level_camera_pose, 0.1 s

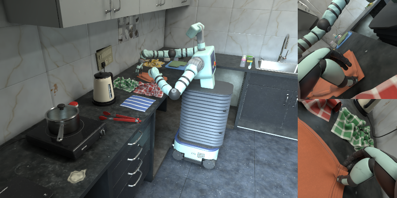R -74 742 2025, 5 99 10, -63 10 -77, 27, tips 12 19 105, 18 59 106, 3 60 105. L 125 740 1839, 16 94 30, -34 34 -88, 27, tips 12 -19 105, 18 -59 106, 4 -60 105. Base. Camera 1597, 1 45 89, 100 -2 0
R481686756505599510437510423027t500500500i500500500m500500500 L531685710516594530466534412027t500500500i500500500m500500500 B500500500

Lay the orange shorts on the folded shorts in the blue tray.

R481684756504600506435507425031t500498500i500501500m500502500 L530683708514595528466531411031t500502500i500498500m500498500
